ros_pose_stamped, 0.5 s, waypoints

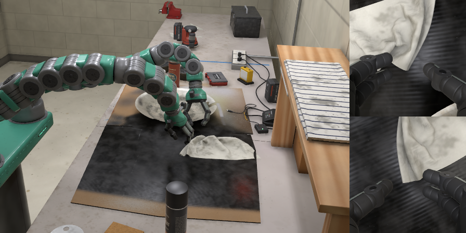R 822 -15 85, 22 28 -93, 92 -38 10, 37, tips 0 -28 145, 12 26 146, -12 26 146. L 875 136 84, 13 -49 -86, -96 14 -23, 38, tips 0 28 145, 12 -27 146, -12 -27 146. Camera 967 -1474 930, -11 88 -45, 99 13 3
right_pose: {position: {x: 0.8216, y: -0.0149, z: 0.0848}, orientation: {x: -0.812, y: -0.555, z: -0.172, w: 0.058}}
right_gripper: {position: 0.0370}
right_thumb: {thumb_x: 0.0000, thumb_y: -0.0277, thumb_z: 0.1452}
right_index: {index_x: 0.0115, index_y: 0.0265, index_z: 0.1462}
right_middle: {middle_x: -0.0115, middle_y: 0.0265, middle_z: 0.1462}
left_pose: {position: {x: 0.8748, y: 0.1360, z: 0.0841}, orientation: {x: 0.609, y: -0.749, z: 0.240, w: 0.105}}
left_gripper: {position: 0.0377}
left_thumb: {thumb_x: 0.0000, thumb_y: 0.0281, thumb_z: 0.1453}
left_index: {index_x: 0.0115, index_y: -0.0267, index_z: 0.1464}
left_middle: {middle_x: -0.0115, middle_y: -0.0267, middle_z: 0.1464}

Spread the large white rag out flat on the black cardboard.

right_pose: {position: {x: 0.8350, y: 0.0045, z: 0.0209}, orientation: {x: -0.816, y: -0.548, z: -0.172, w: 0.057}}
right_gripper: {position: 0.0373}
right_thumb: {thumb_x: 0.0000, thumb_y: -0.0280, thumb_z: 0.1453}
right_index: {index_x: 0.0115, index_y: 0.0268, index_z: 0.1463}
right_middle: {middle_x: -0.0115, middle_y: 0.0268, middle_z: 0.1463}
left_pose: {position: {x: 0.8893, y: 0.1169, z: 0.0253}, orientation: {x: 0.610, y: -0.745, z: 0.250, w: 0.100}}
left_gripper: {position: 0.0375}
left_thumb: {thumb_x: 0.0000, thumb_y: 0.0284, thumb_z: 0.1454}
left_index: {index_x: 0.0115, index_y: -0.0264, index_z: 0.1464}
left_middle: {middle_x: -0.0115, middle_y: -0.0264, middle_z: 0.1464}
